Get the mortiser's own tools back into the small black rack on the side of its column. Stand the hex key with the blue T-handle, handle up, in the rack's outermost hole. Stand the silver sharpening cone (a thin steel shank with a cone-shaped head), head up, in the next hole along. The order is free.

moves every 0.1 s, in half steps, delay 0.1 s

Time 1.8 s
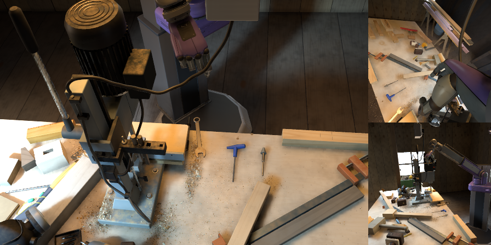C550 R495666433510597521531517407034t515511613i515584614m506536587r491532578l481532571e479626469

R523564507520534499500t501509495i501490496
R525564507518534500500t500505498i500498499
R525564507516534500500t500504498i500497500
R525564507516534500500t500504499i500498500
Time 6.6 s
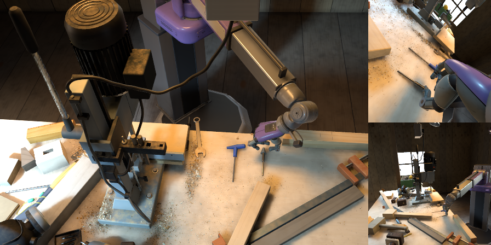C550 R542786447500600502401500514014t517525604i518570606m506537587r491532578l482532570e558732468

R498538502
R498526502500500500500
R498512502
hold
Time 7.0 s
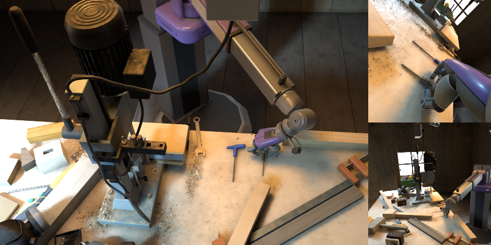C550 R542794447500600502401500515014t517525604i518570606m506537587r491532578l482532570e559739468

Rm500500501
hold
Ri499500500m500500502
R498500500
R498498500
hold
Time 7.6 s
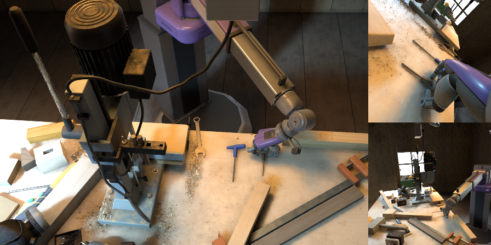C550 R542795447500600502401500515013t517525604i517570605m506536586r491532578l482532570e559740468

hold
Rt500502500i500498500
Rt500505500i500495499m500500501
Ri501495499
Rt500504500i501495499
Ri500495500
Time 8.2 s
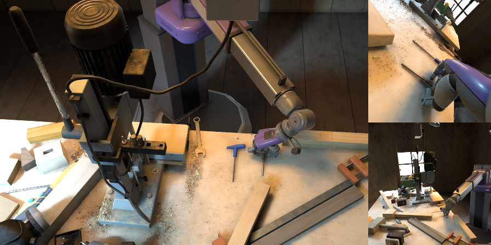C550 R542794447500600502401500515009t517527604i518568605m506536587r491532578l482532570e558740468

Rt500502500i500496500
Rt500502500i500496500
Rt500503500i501495499
Rt500503500i501495499
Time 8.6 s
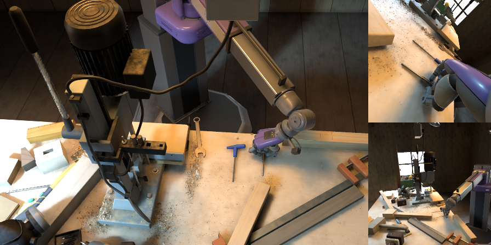C550 R542794447500600502401500515003t517531604i518562605m507536587r491532578l482532570e558740468

Rt500504500i501495499
Rt500498500i501495499
Rt500501499i500498499m499500500
R498498502t501504497i501496497m500499497r500499496l501500498
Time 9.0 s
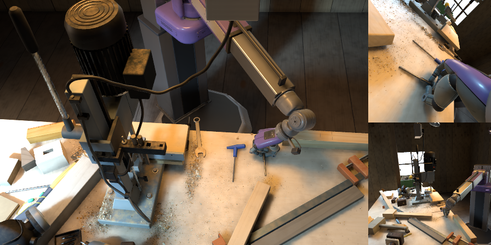C550 R542794447500600502401500515000t517534604i519556604m507536587r491532578l482532570e558740468

Rt501509495i501494495m500498496l501499496
R498494500t501508496m501498496r500499496l502499496
R498476500t500508497i501491495m500498496r500499496l502499496
R498454500t500506498i502492496m500498496r500499496l502500496
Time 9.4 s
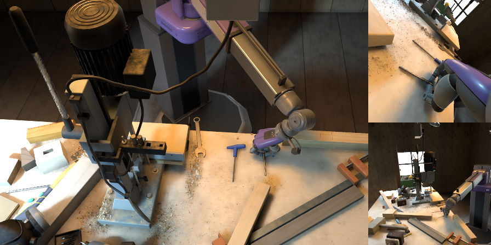C550 R542794447500600502401500515000t518536603i519555603m506534583r491531575l482531567e558739468

R489428495500494498500t500503499i500495497m500499496r500499496l501499496
R476410489498484498500t501502498i496496497m500499496r500499496l501499496
R463410483496474499500t501503497m500499496r500499496l500499496
R457422478496466499500t501504497i500493496m500499496r500499496
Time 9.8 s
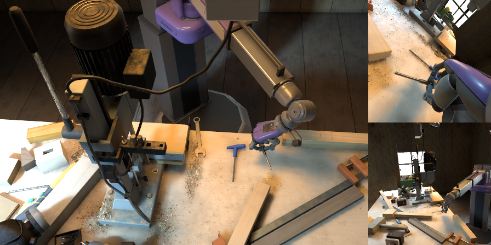C550 R540781446501600501400501509000t517537605i521556603m507533579r492530571l483530562e556727469

R452428474494462501500t501505496m500499496r500499496
R452430474495462505500t501506496i502492495m500499496r500500496l501501498
R452430474495462507500t501507495i502491494m500500497r500500496
R452432476495464509500t500507495m500500497r500500496
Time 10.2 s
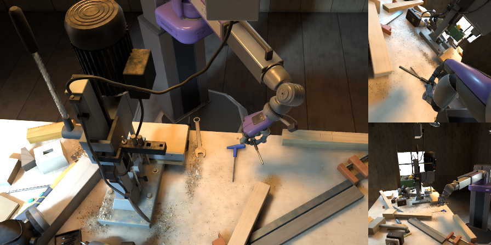C550 R531765440500600498401500483000t518537604i520556604m507532574r492529567l483530558e547714473

R454432476495464511500i500491494m500501498
R454434476496464513500m500501498r500500497
R456434476498466516500
R459434477498468518500
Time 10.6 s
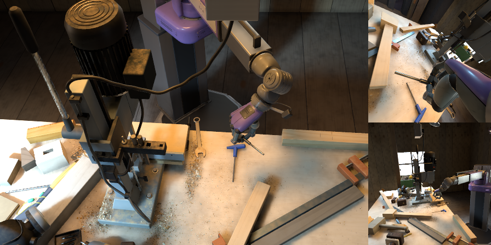C550 R521751435494600495410493457000t517537604i524555603m507532571r492529565l484531557e538704476

R459436477497468521500
R459438477497468521500
R459436477499470522500t503507495l500500501
R459438477499472524500
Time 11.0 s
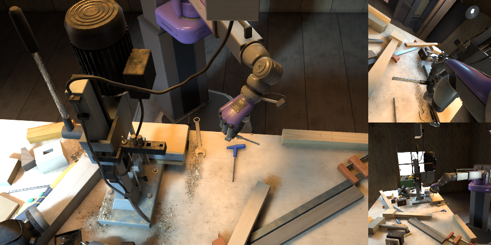C550 R512737429481598492425480437000t517538604i524555603m507533570r492529565l484531556e531696477

R461440479500472526500
R461440479502472526500
R461440479502474528500
R461442479502476530500
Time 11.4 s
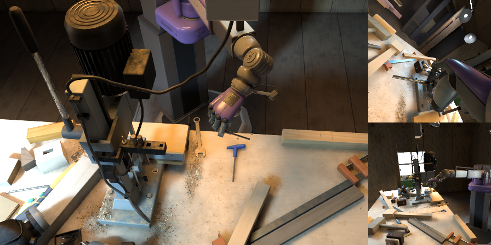C550 R503724424466593487444469423000t518538604i524555603m507533570r492529564l483531557e525689478

R463442479502478530500
R463442479502480530500t503507495i497491493
R463444479504480532500
R465446481504480532500
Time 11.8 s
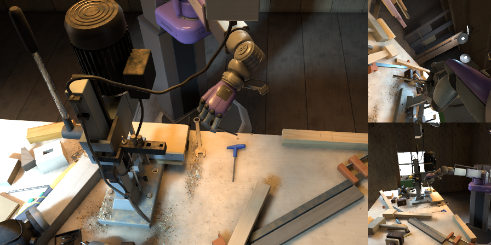C550 R495713419451585483463462415000t518538604i524555603m507533570r492529564l483531557e520684477

R465446481505482534500t502507495i500491495
R463448481505484534500
R465450481507484533500
R465450482507486533500
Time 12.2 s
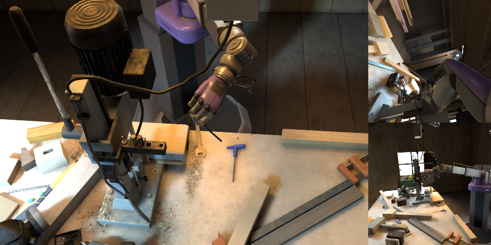C550 R486700414433570477488459410000t520537604i519556604m507533570r492529564l483531557e515679476

R461450483507488535500
R461454481507488535500
R459462481509488535500
R457468482509490535500
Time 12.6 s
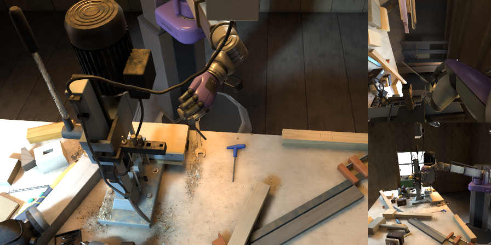C550 R478689409419553474506464407000t520537604i519556604m507533570r492529564l483531557e510676474

R455474482511492537500
R453478484513494537500
R449484485513494535500t499507496
R448490485512496533500
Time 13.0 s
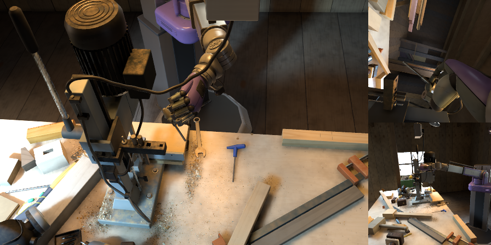C550 R468683405409532472520475405000t520537604i519556604m507533570r492529564l483531557e503676470

R450496487512496531500
R456500488512498527500t500506496i502492495
R465500493511498521500t500505497i502493496
R475500495508498515500t499502498i500495497
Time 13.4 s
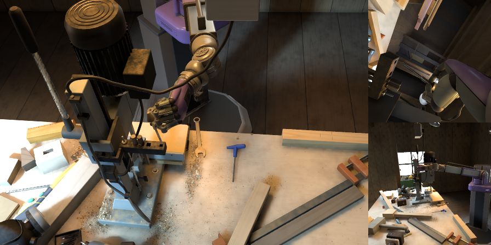C550 R458681402405514472527490404000t519537604i520556604m507533570r492529564l483531557e496679467

R486500498503500510500m500500501
R492498501501500504500r499501499l501500502
Rm500500502
hold
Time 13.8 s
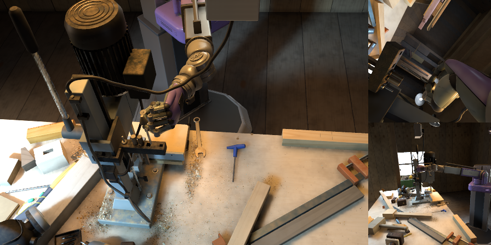C550 R454681401404507472528496404000t519537604i519556604m507533570r492529564l483531557e493680466

R500498502
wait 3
R500498502
hold
R502498502
hold
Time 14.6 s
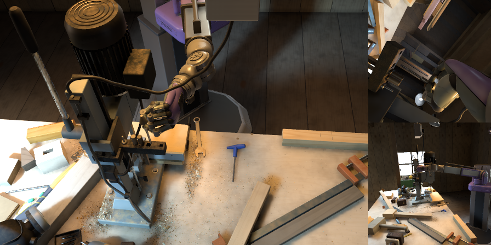C550 R454681401404507471528495404000t519537604i519556604m507532572r492529565l483531557e493680466

hold
hold
R493504507503500504500
R489508512503500506500
R491510509
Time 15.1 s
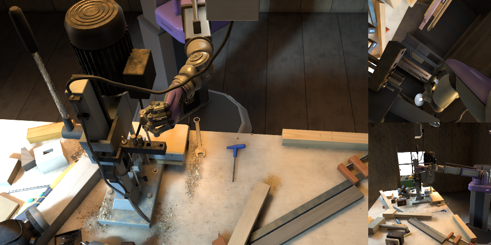C550 R453682401404506472528497404000t519537604i519556604m507532572r492529565l483531557e493681467

R497510505500500502500
R500510502
R500510502
hold
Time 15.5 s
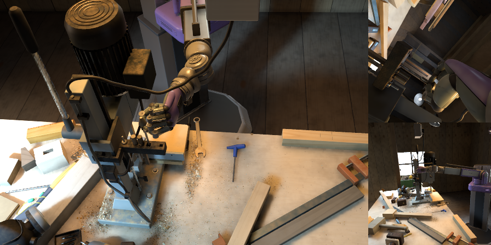C550 R453684402404505472528498404000t519537604i519556604m507532572r492529565l483531557e492683468

hold
Rt498502498i501494496m500500501r500500499l501500502
hold
hold
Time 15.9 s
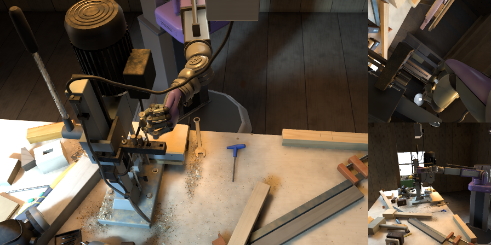C550 R453685402404505472528498404000t518537604i519556604m507532572r492529565l483531558e492684468

R500514502
R500532502
R500548502
R500554502
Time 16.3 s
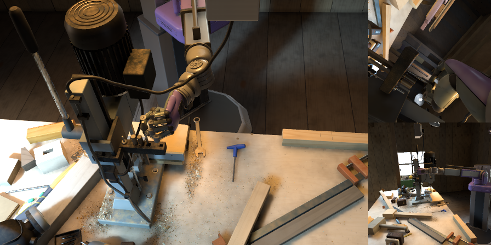C550 R453690402404505472528498404000t518537604i519556604m507532573r492529566l483531558e492687468

R500554502m500500499
R500546502t500503498i502493496r500500498l501500500
R500534502t500504497i502492495m500500498
R500524502r500500497
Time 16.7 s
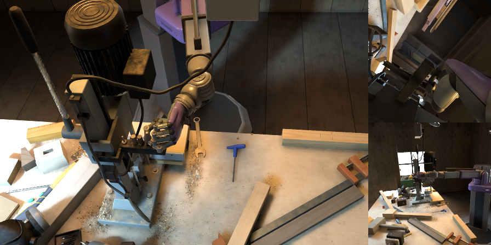C550 R453701402404504472528498404000t518537604i520556604m507532572r492529565l483531558e492697468

R498512502t500506496i501491494
Ri500491494m500500499
Rt500507495
hold
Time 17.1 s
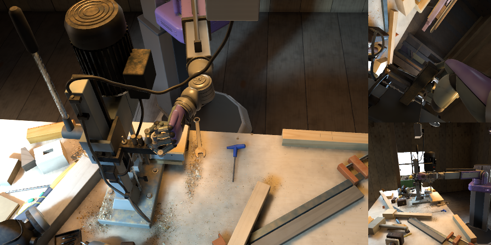C550 R453702402404505472528497404000t518537604i523556604m507532570r492529564l483530557e492699468

Rt500506497i497492495r500500499l500501500
Rt500502499i498498499l500501500
Rt500499500i500501500r499500500l500500501
Rr500500501l500499500
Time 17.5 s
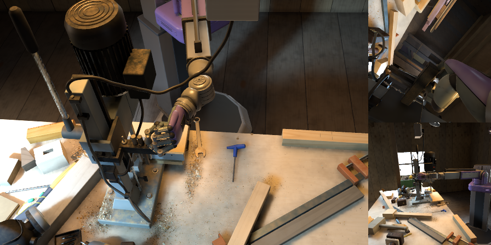C550 R453703402404505472528497404000t518537605i521557604m507532570r492529564l483531556e492699468

Rt500498500i502500500r500500501
Ri501500500r500500499
Rt500496500i500504500m500501505r500500503l500500502
Rt499493500i498508501m500502509r500500505l500501508
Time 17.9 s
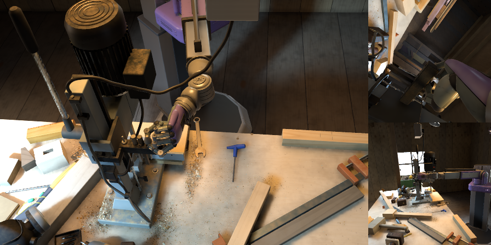C550 R453702402404505472528497404000t518535605i523558605m507532570r492529565l483530556e492699468

Rt498489500i496512501r499502510l500501507
Rt499490500i494514500m500503509l500502509
Rt500495500i495512500m499502507r499502506l500501506
Rt500499499i496504499m499502507r500501504l500501506
